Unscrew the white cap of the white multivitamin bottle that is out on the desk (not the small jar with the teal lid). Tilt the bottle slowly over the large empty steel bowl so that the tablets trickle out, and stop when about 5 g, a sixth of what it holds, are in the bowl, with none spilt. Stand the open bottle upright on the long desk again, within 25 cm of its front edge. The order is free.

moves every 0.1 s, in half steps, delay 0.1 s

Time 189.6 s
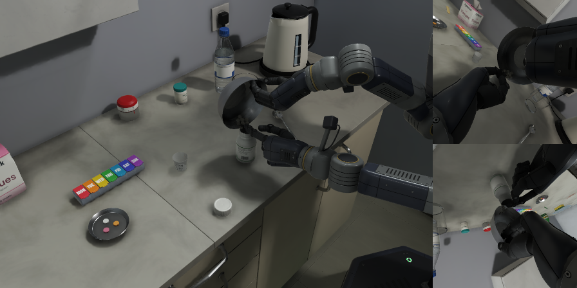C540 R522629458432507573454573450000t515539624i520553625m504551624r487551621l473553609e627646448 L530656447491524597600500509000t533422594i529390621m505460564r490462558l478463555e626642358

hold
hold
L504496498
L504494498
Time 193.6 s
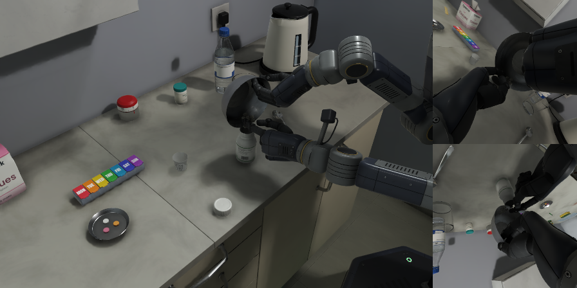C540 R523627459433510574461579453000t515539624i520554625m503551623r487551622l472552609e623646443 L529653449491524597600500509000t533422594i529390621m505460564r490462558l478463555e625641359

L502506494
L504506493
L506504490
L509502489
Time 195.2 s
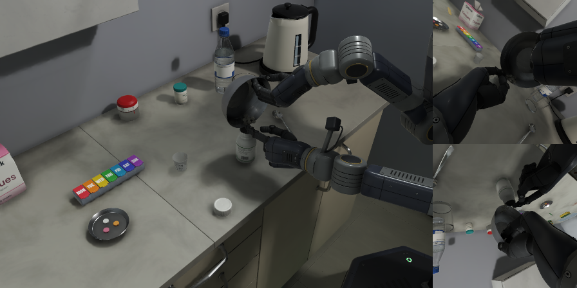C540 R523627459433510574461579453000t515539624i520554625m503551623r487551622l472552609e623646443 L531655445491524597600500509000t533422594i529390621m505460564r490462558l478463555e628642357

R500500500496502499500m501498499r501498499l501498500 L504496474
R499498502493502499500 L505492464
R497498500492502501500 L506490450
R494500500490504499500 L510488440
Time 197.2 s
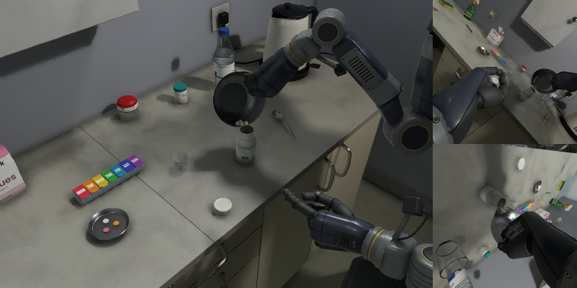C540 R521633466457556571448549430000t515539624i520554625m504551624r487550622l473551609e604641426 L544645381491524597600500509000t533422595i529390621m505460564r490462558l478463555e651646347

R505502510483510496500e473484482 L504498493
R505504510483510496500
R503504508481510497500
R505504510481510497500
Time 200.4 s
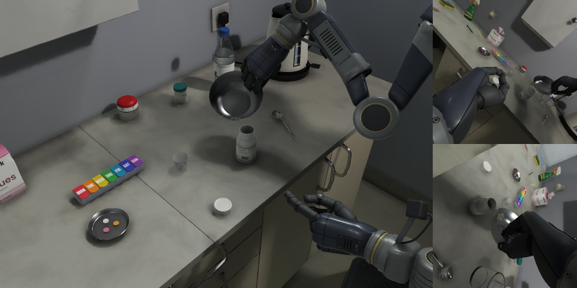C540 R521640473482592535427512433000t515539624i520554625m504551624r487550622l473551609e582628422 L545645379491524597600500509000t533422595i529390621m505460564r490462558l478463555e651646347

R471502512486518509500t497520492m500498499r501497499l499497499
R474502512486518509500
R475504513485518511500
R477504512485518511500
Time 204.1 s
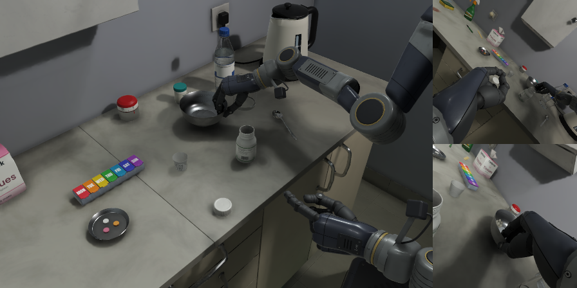C540 R499666481463593504407463498000t516539625i521555626m504551623r488549622l473550609e581626418 L545645379491524597600500509000t533422595i529390621m505460564r490462558l478463555e651646347

R502506501500500494500
R501506498
R501506498
R503504500500500500500m500499499
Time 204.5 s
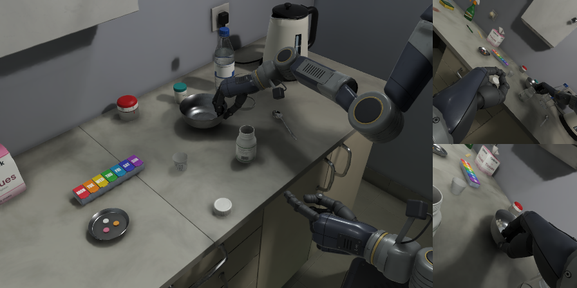C540 R499668482466594503406466498000t516539625i521555626m504551625r488549622l473550609e580625418 L545645379491524597600500509000t533422595i529390621m505460564r490462558l478463555e651646347

hold
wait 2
R501498498500500500500t498510497i500493498r500499500l500499500
Rt500499500i500499500m500500501r500499500l499500500
Rt500499500i500502500m500502500r500502500l500502500
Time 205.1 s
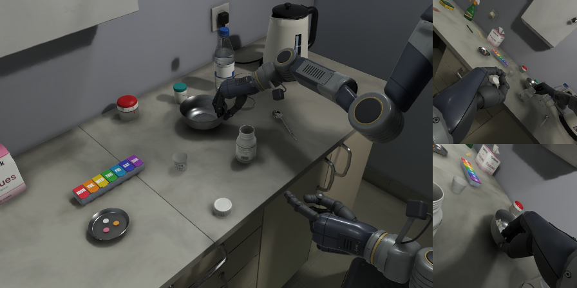C540 R499668482466594503406466499000t516539625i521555626m504551624r488549622l473551609e580625418 L545645379491524597600500509000t533422595i529390621m505460564r490462558l478463555e651646347

Rt499498500i500503500m500503500r500504500l500501499
Rt499497500i500504500m500505500r500505500l500503500
Rt499493499i500508499m500509500r501508500l498511500
Rt499485499i500515499m500517500r500516500l499521501
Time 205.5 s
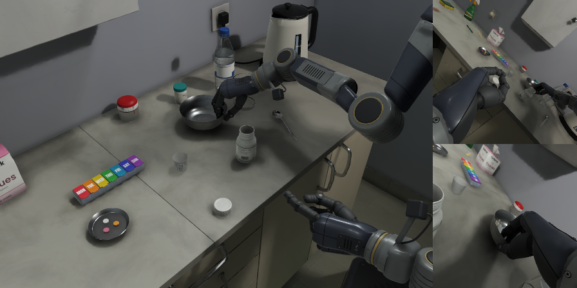C540 R499668481466594503406466499005t516536625i521558626m504554624r488552622l473552608e580625418 L545645379491524597600500509000t533422595i529390621m505460564r490462558l478463555e651646347

Ri500513500m500515501
Rm500511501r500509499
Rr500508500l500505500
hold
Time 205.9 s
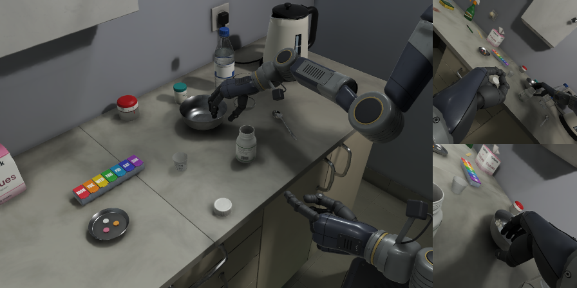C540 R499668482466594503406466499034t515522624i521572626m504571625r488567622l472572609e580625418 L545645379491524597600500509000t533422595i529390621m505460564r490462558l478463555e651646347

hold
hold
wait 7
R503496500t500492500i500508500m500508500r500509500l500508500
R506494500t500484500i500517500m500517500r500517500l501514500
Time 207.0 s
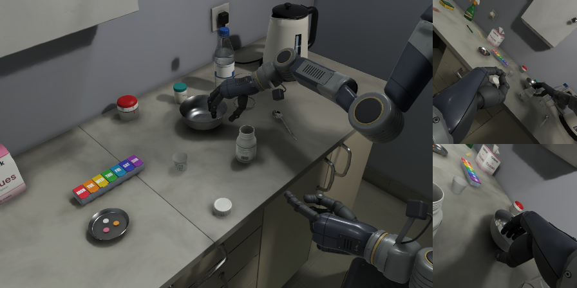C540 R499668482466594503406466499037t515521624i521572626m504573625r488573622l472575609e580625418 L545645379491524597600500509000t533422595i529390621m505460564r490462558l478463555e651646347

R508488497t500485500r500514500
R511482496r500509499l501506499
R511476496t500496500l500503499
R511472496
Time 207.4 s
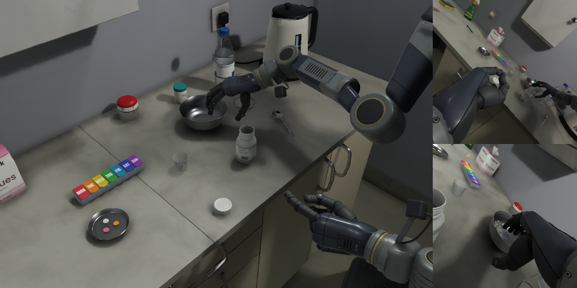C540 R501666481466594503406466499069t515505624i521589626m503589625r488589622l473588610e581625417 L545645379491524597600500509000t533422595i529390621m505460564r490462558l478463555e651646347

R508460497l499504499e491488489
R508448497e485482490
R514434496e486480488
R521424494e489480488
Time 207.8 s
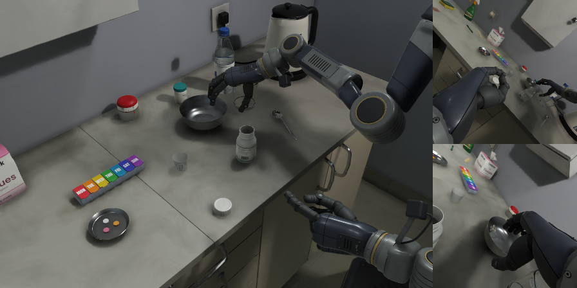C540 R503656480466594503406466498070t515504624i521589626m503589625r488590621l473591609e580623415 L545645379491524597600500509000t533422595i529390621m505460564r490462558l478463555e651646347

R530420489e492482485
R539420486e493484483
R539428486e493484486
R533438489e491484492
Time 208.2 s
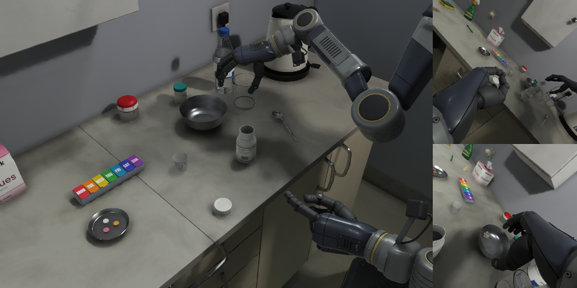C540 R509639478466594503406466499070t515504624i521589626m503589625r488590621l473591608e578619412 L545645379491524597600500509000t533422595i529390621m505460564r490462558l478463555e651646347

R522458493
R514474496
R508488499
hold
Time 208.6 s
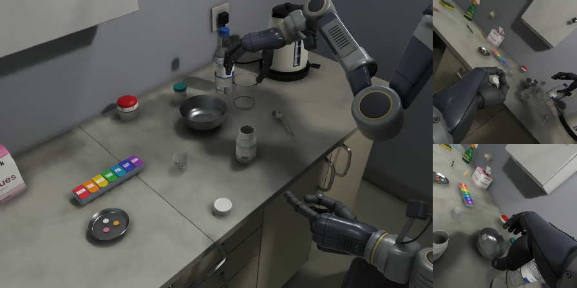C540 R514631477466594503406466499070t515504624i521589626m503589625r488590621l473591608e577617411 L545645379491524597600500509000t533422595i529390621m505460564r490462558l478463555e651646347

hold
hold
R501498498
hold
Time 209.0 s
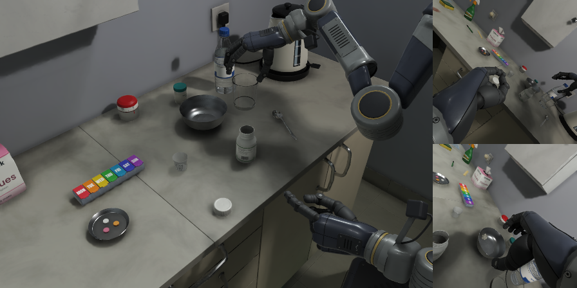C540 R514631477466594503406466499070t515504624i521589626m503589625r488590621l473591608e576617411 L545645379491524597600500509000t533422595i529390621m505460564r490462558l478463555e651646347

hold
hold
hold
hold
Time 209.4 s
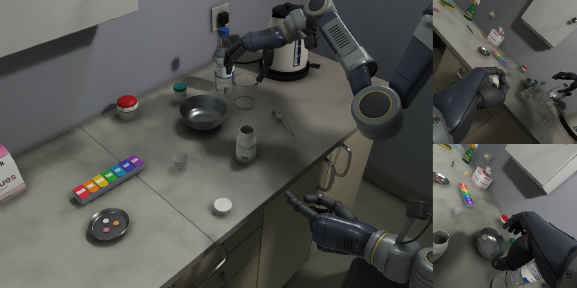C540 R514631476466594503406466499070t515504624i521589626m503589625r488590621l473591608e577617411 L545645379491524597600500509000t533422594i529390621m505460564r490462558l478463555e651646347

done
